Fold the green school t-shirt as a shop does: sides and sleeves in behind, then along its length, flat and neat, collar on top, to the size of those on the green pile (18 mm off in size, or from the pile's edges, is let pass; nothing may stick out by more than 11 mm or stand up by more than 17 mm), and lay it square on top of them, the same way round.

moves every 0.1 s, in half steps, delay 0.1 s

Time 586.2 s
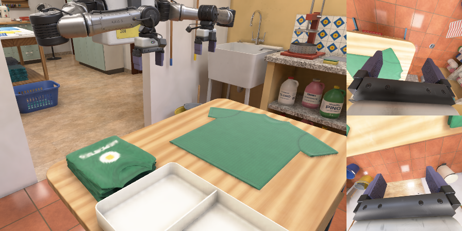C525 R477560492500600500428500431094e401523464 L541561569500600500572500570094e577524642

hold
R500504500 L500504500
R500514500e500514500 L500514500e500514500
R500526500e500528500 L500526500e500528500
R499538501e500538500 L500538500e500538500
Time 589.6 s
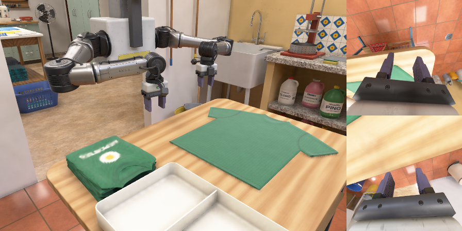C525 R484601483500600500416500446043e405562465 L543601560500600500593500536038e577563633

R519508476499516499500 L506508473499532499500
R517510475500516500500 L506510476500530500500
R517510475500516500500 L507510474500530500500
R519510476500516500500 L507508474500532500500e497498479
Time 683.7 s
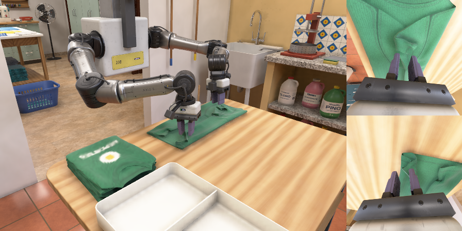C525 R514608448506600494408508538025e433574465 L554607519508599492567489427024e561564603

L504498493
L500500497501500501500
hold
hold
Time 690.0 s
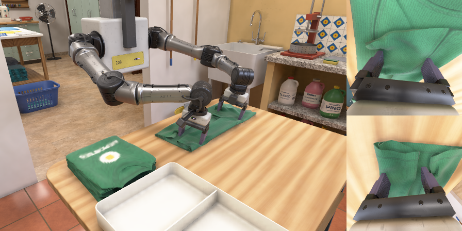C525 R518618456486599507411484543074e445576473 L565617510484598509586518452092e551569585

hold
R493510504 L496514507
R486510508 L489516511
R481510510499500501500 L483516514
R477510511497500497500 L479514515
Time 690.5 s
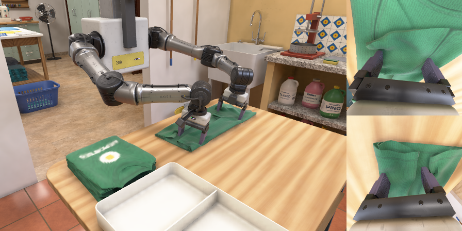C525 R518618456486599507411485543075e443577471 L565618511485598508586518452094e552569587

R476508512497500494500 L476514518501500501500
R476508512497500494500 L476514518499500496500
R479506512499500496500 L479512515497500494500
R480504511499500496500 L480510514499500496500
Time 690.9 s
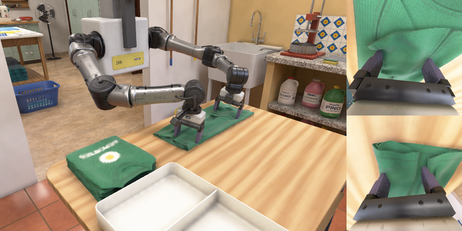C525 R514619458492600504410491543075e436580468 L561618513489599506587513452094e554570591

R481504510 L480510514499500499500
R481504510499500499500 L480508514499500499500
R486504508 L481506513500500497500
L483506511
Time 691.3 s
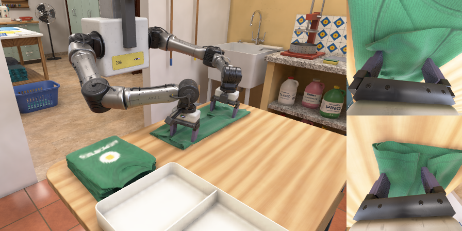C525 R510619460494600502410494544075e432581466 L558619515493600504587508451094e556571595

R496502501 L484506510500500500500
L489506508
hold
hold
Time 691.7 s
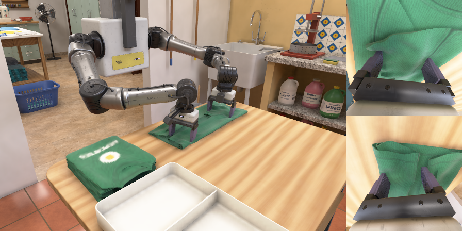C525 R510619460494600502410494543075e431581466 L556619516494600503587507451094e557571596

L497504503
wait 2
R499500501
R499494501500500500500 L497496503
R499486501 L497488503
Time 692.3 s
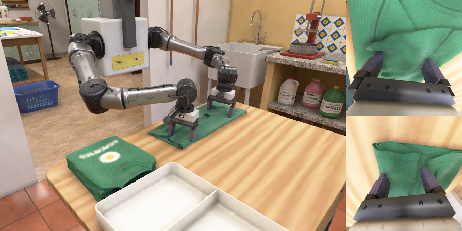C525 R510618460494600502410494543075e431581466 L555618516494600504587507451094e557571597

R496476501 L499478501
R496470501501498499500 L501470499500502500500
R497470500500490497500 L500468497499510499500
R496476501499484499500 L499474496499518499500
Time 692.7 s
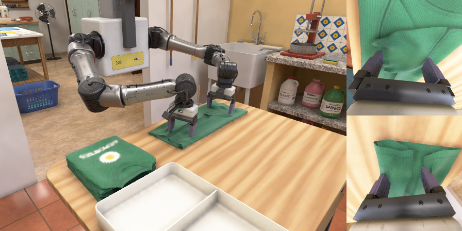C525 R509613461495600502409495541075e430579465 L555613516494600503585507448094e557569596

R491480506499478499500 L496480493499524499500
R487482507500474497500 L495480486499526499500
R484484507500474497500 L492482480497528497500e495480480
R482484507500474497500e478488488 L489484474497528497500
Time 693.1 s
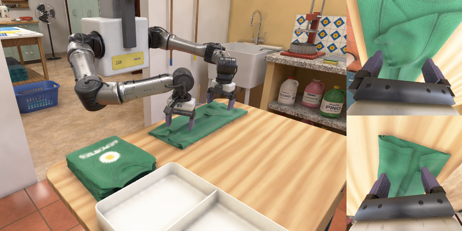C525 R506608462497600501402497521075e428578463 L554608513496600503572504431094e557565594

R477486508500474497500e473480484 L488486470499528499500
R473488510500474497500e469478483 L486486466499528499500
R470490512500474500500e466484485 L484488460497528497500
R469492514500474500500e469490488 L484492457497526497500
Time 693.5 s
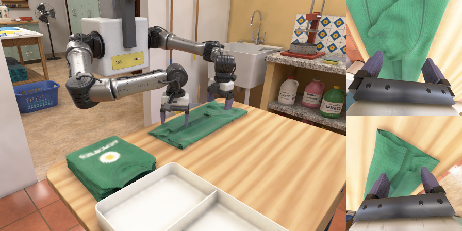C525 R501606464498600500400498504075e421573460 L551605506498600502558503418094e553563587

R470496512501476499500 L484494457497524497500
R472496511500478497500 L484496460499522499500
R476498510500484497500 L485498467499518499500
R482500507500488500500 L490500476497512500500
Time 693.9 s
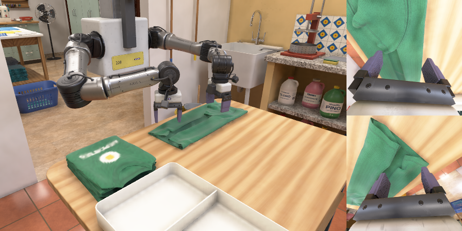C525 R495605466500600500401500488075e415573458 L548604498500600501544501410094e548561579

L496500487497506500500
R499500501
hold
hold
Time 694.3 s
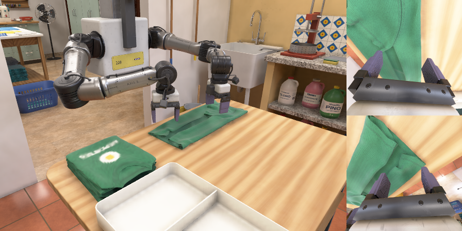C525 R494605467500600500401500485075e414573458 L547604496500600500541500409094e547561577

hold
R501500501 L503500503 B500500499
R507500504500498500500 L506500506 B500500497
R511500506 L507500510500498500500 B500500495
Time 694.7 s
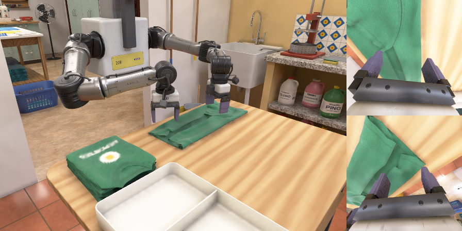C525 R494605467500600500401500485075e414573458 L547604496500600500541500409094e548561578

R515500507500498500500 L511500514 B500499493
R518500510500496500500 L514500517500496500500 B500499491
R520500511500494500500 L516500518500494500500 B500499489
R524500513500494500500 L520500522500494500500 B500499487
